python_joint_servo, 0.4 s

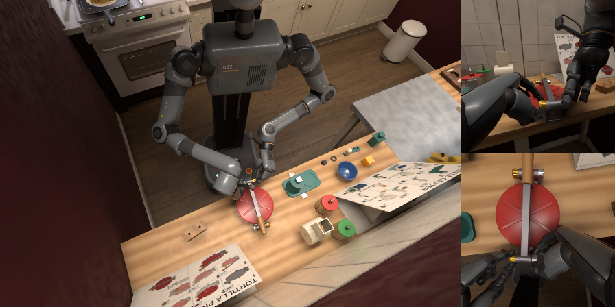R joints 29 30 -36 105 63 -101 84, 460 -45 60, -66 49 -57, 55 -20 -81, 5, tips 16 34 123, 25 65 124, 6 45 65, -13 42 58. L joints 4 43 -64 119 -46 -53 124, 448 18 58, 45 -51 -73, -89 -32 -32, 4, tips 16 -35 123, 25 -65 125, 6 -45 63, -13 -42 57. Torso joints 724. Base. Camera 805 -192 1070, -44 11 -89, 16 99 4
right.servo_j([0.510, 0.524, -0.626, 1.825, 1.093, -1.767, 1.463])
right.gripper.move(0.005)
right.move_thumb(0.016, 0.034, 0.123)
right.move_index(0.025, 0.065, 0.124)
right.move_middle(0.006, 0.045, 0.065)
right.move_ring(-0.013, 0.042, 0.058)
left.servo_j([0.073, 0.748, -1.110, 2.079, -0.801, -0.931, 2.162])
left.gripper.move(0.004)
left.move_thumb(0.016, -0.035, 0.123)
left.move_index(0.025, -0.065, 0.125)
left.move_middle(0.006, -0.045, 0.063)
left.move_ring(-0.013, -0.042, 0.057)
torso.move(0.724)
base.move(0.000, 0.000, 0.000)

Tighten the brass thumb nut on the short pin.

right.servo_j([0.287, 0.651, -0.696, 2.148, 0.672, -1.433, 1.446])
right.gripper.move(0.009)
right.move_thumb(0.014, 0.031, 0.124)
right.move_index(0.025, 0.068, 0.124)
right.move_middle(0.006, 0.044, 0.063)
right.move_ring(-0.013, 0.042, 0.056)
left.servo_j([0.227, 0.750, -1.005, 2.244, 0.004, -1.189, 1.873])
left.gripper.move(0.009)
left.move_thumb(0.016, -0.031, 0.123)
left.move_index(0.026, -0.068, 0.125)
left.move_ring(-0.013, -0.041, 0.057)
torso.move(0.722)
